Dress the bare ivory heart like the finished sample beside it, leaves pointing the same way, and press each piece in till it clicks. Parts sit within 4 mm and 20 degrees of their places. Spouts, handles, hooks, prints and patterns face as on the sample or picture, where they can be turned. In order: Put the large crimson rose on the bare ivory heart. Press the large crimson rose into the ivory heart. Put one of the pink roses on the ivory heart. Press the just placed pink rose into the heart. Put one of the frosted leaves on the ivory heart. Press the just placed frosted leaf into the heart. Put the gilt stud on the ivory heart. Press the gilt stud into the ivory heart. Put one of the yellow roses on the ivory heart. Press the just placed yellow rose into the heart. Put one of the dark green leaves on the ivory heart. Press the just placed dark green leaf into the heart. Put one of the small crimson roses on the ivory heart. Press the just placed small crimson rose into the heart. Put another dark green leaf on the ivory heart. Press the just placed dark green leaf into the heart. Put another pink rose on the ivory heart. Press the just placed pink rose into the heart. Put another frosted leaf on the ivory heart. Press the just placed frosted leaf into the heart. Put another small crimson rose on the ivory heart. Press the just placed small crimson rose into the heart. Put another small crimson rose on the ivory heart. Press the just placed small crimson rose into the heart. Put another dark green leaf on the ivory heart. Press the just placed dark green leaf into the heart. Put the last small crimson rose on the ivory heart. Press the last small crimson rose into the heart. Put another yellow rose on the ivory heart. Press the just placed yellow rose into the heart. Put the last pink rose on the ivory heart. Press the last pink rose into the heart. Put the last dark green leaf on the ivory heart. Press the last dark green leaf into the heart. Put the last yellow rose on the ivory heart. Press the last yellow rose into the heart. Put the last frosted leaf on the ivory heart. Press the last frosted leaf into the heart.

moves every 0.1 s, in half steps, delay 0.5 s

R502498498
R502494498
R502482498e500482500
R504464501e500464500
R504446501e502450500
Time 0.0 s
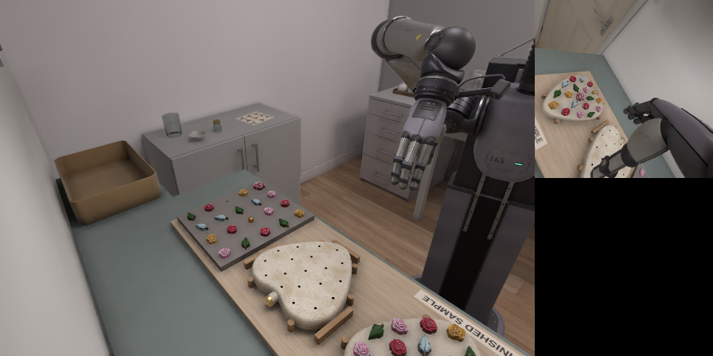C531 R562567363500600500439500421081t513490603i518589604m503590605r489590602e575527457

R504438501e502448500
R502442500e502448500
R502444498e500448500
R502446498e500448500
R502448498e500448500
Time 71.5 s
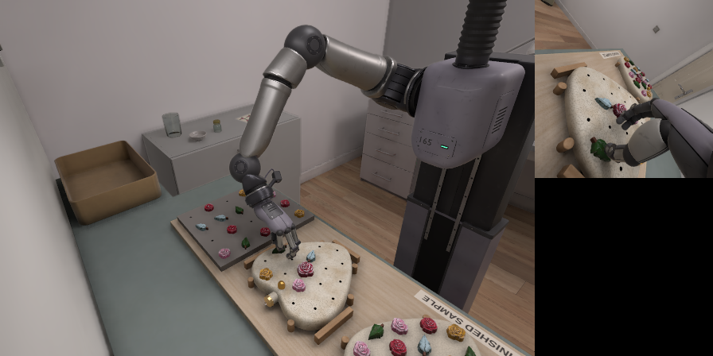C531 R505623380505600493561492422032t512518605i520562605m505562605r492534555e520526431

R416500576500518500500t500501500e477518538
R412504580500518500500e475528537
R412510580500518500500
R416516576502518501500
R426520567501516503500
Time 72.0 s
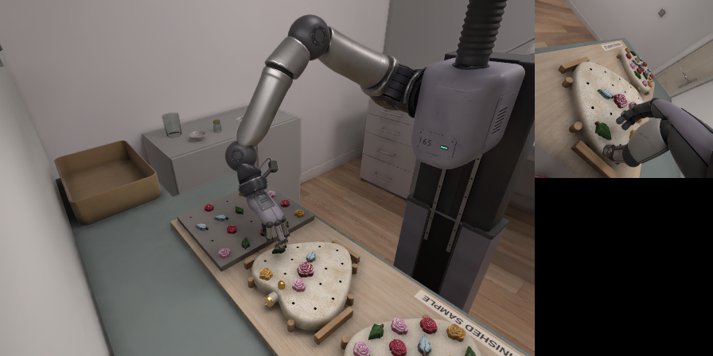C531 R497620386500600500555500417034t513516605i520562605m505562605r492534555e522521432

R445522551501514503500
R462522535500512500500
R480516518500508500500
hold
hold
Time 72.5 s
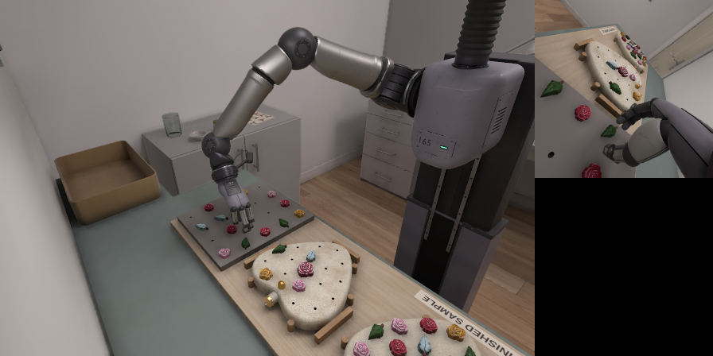C531 R478622403501600500543500410033t513517605i520562605m505562605r492534555e517528440

hold
hold
R503510499
R503522499
R502526501
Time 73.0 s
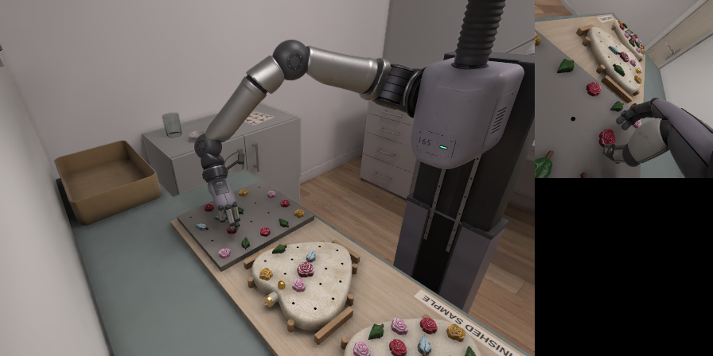C531 R471626409500600500537500407033t513517605i520562605m505562605r492534555e514534444

R502522501t500504500i500496500m500497501
R503514499t500505500i500495500m500496501
Rt500505500i500495500m500495500
R503502499t500505500i500495500m500494500
Rt500505500i500496500m500494500
Rt500505499i500498499m500498499
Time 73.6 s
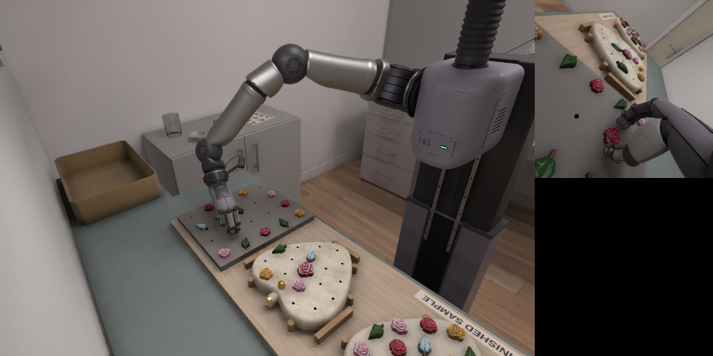C531 R471630409500600500537500407033t513517605i520562605m505562605r492534555e513537444

R503498499t501510497i500496498m500497498r500500498
R503492499t501515495i499494498m500495497
R503482499500502500500t501513496r500500497
R503472499500510500500t501513496i499492498m500493498
R504464498500520500500t501510497i499493498m500494498r500500498
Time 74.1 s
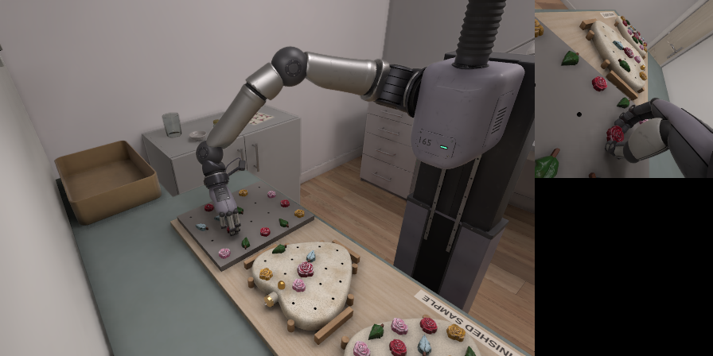C531 R471631409500600500537500407022t513521605i520556606m505556606r492534555e513538444

R508456491500532500500t500508498i499494499m500495499r500500498e518446504
R515452479500542500500r500500498
R527456456500546500500m499496499r500500498
R537462439500548500500t501511497m499495498r500500498
R548472421502548501500t501512497i499493498r500501498
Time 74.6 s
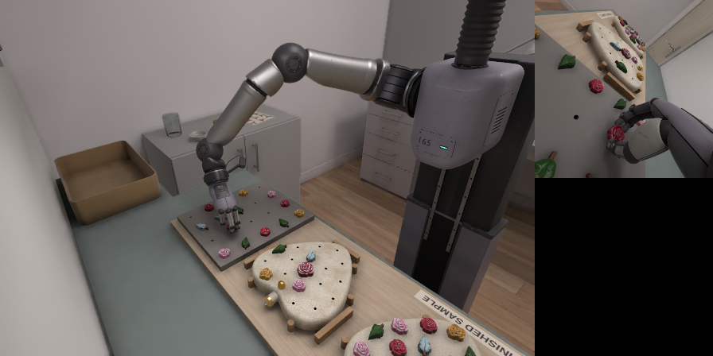C531 R471628409500600500534500406020t513524604i520556605m506556605r492534552e513536444

R557482411502548501500t502514497m500494498r500501498
R561492404500548500500
R560496401500548500500r500501499
R560498401500548500500t501513496r500501499
R562500402500548500500
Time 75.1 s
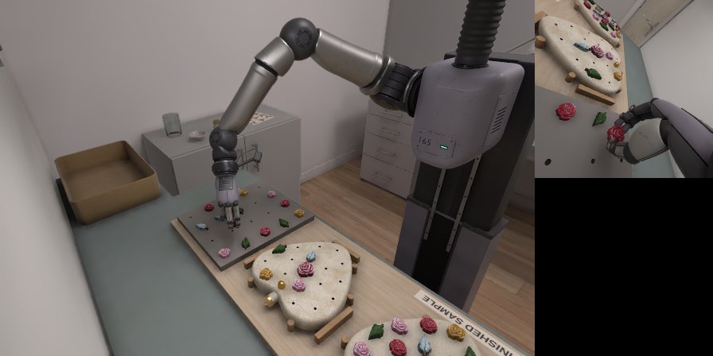C531 R476620401500600500503500400020t513523604i520556605m505556605r492534549e518523444

R564500403500548500500e464552528
R560498405500548500500e466560510
R556494405499548502500e480550471
R557494403499548502500e498534433
R555496407499548502500
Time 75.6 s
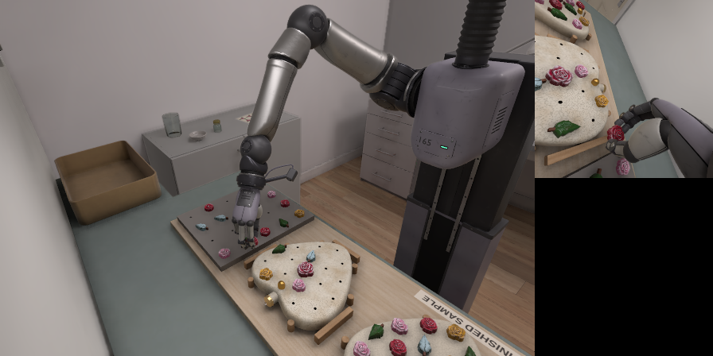C531 R488618380500600500467500406020t513523604i520556605m505556605r492536547e522517440

R550498418499548502500
R539504437500542500500
R529510457500534500500
R516508477499520502500
R508504491499510502500
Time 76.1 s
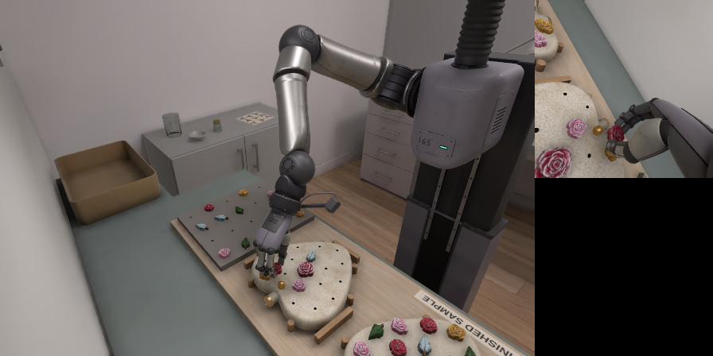C531 R501618359500600500435500424020t513523604i520556605m505556605r492536547e518526438

R504500498
hold
hold
hold
hold
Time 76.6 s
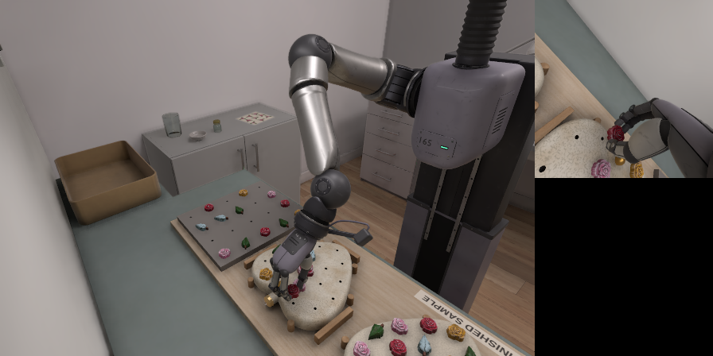C531 R507620348500600500418500443020t513523604i520556605m505556605r492536547e522530422

hold
R499498502
hold
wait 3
R504510500
R504520500
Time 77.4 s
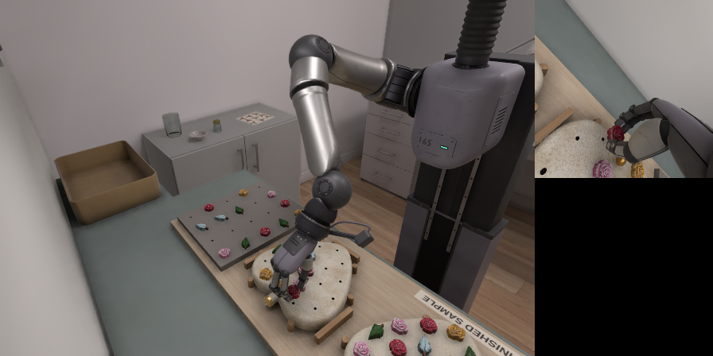C531 R507620348500600500417500444020t513523604i520556605m505556605r492536547e522530421

R504524500
R503520499
R503516499
R503514499
hold
R502504501
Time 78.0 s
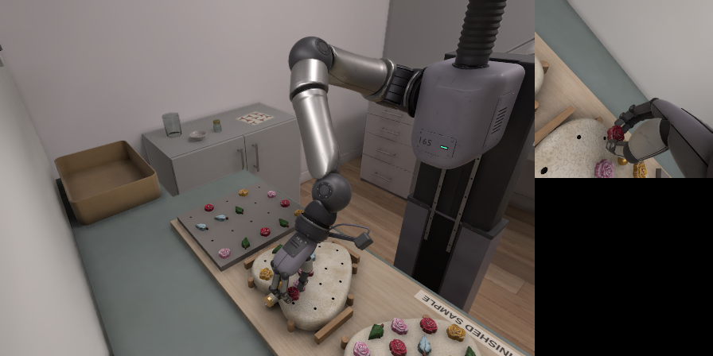C531 R507622348500600500417500444020t513523604i520556605m505556605r492536547e522531421

hold
hold
hold
R503502499t500510497i499494498m500496498
R503506499t500503499i500498499m500498499
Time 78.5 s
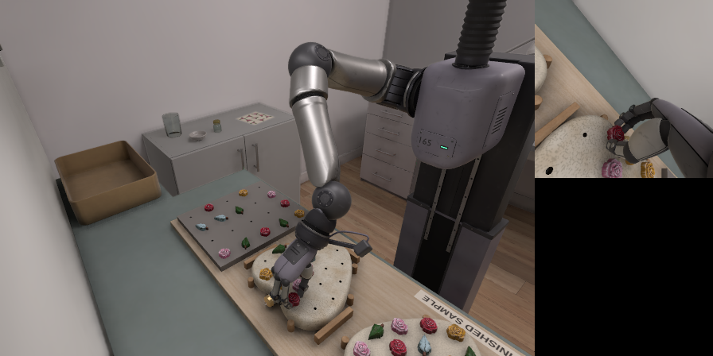C531 R508625348500600500417500444020t513523604i520556605m505556605r492536547e522533420

R503506499t500499500i500501500m500501500
R503500499t500498500i500502500m500502500
R503486499t500497500i500503500m500503500
R501472498t501500500i500501500m500501500
R494470494495500509500t500496500i500504500m500504500r500500501
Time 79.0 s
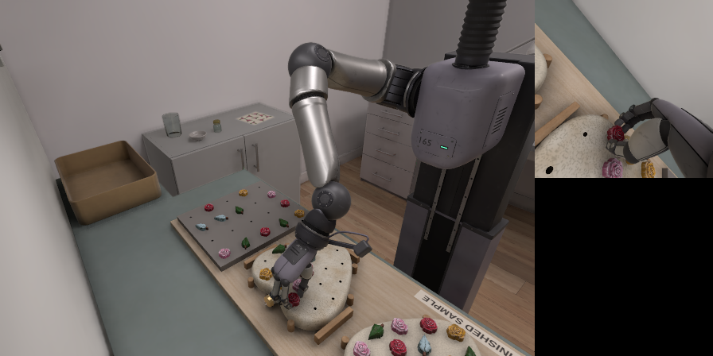C531 R508626348500600500417500444020t513523604i520556605m505556605r492536547e522533420

R486476492491500515500m500504500r500499504
R480486488489500519500r500498505
R477494484487500518500r500498506
R484502488
R493508493r500500503
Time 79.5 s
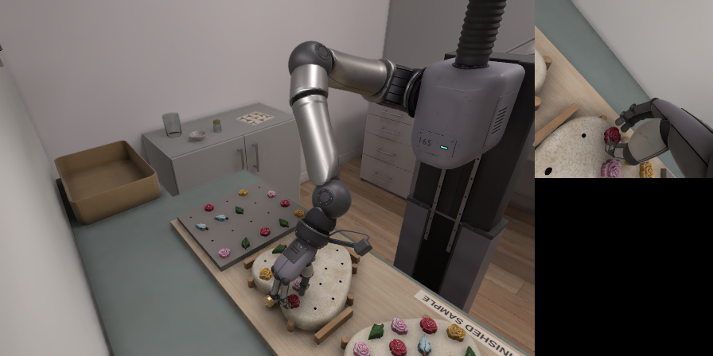C531 R507624348500600499417499444026t513520604i520558605m505558605r492536547e522533420

R499514497r500500502
R501518498
R502522501
R502526501
R500528500502500501500t501499501
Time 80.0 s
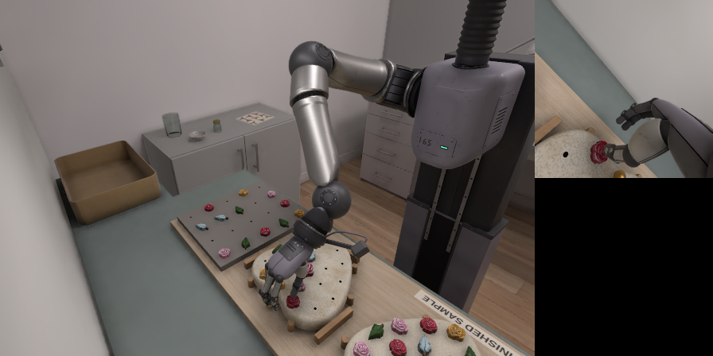C531 R503622345489599492418486444032t512517604i520562605m505562605r492534554e522533420

Rt501498501
Rt501497501
Rt501496502
Rt502495502
R496524500503500499500t501499501i500498500m500497500
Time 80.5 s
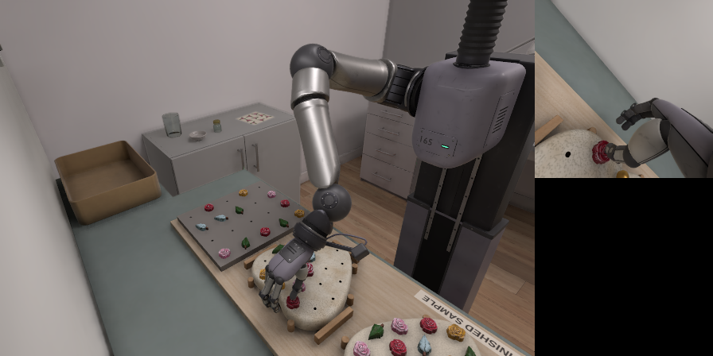C531 R503623345488599491418485444031t512519603i520562605m505562605r492534555e522534419

R494508499510500487500t501501501m500498500e499500502
R491492499516500477500t501506499i500495499m500496499r500500498e501488505
R489484507515500479500t501512498i499493499m500494498e499484513
R489478522t501513497i499493499m500493498r500500497
R488482551t500495501i500502501m500502501r500500502
R480488575500498500500i501505501m500504502
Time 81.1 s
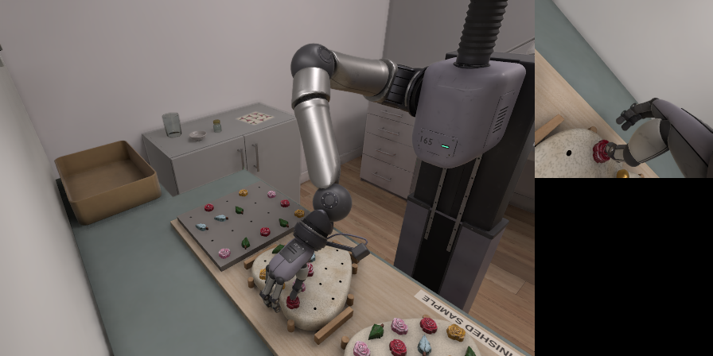C531 R503623345489599492418487444029t512520604i520561605m505561605r492534555e522534419

R469496596
R464498609500498500500
R462500620
R463500623500498500500e482492613
R464500621e489498615
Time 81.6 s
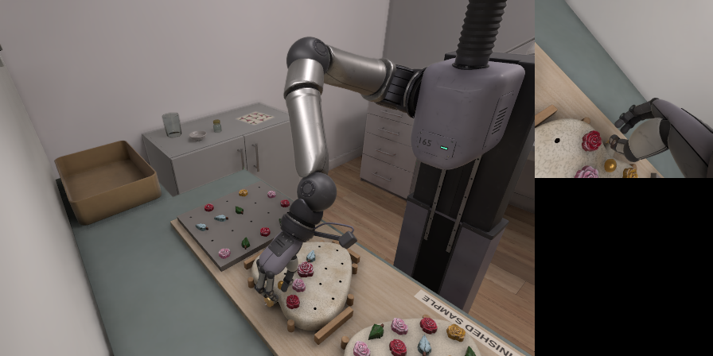C531 R501621350500600500418500443017t513527603i519556605m505557604r492534554e521531423

R462500620e496500615
R462498620500498500500e505500611
R462498620e513500609
R463498618502498501500e521500604
R463500618503498499500e527500594
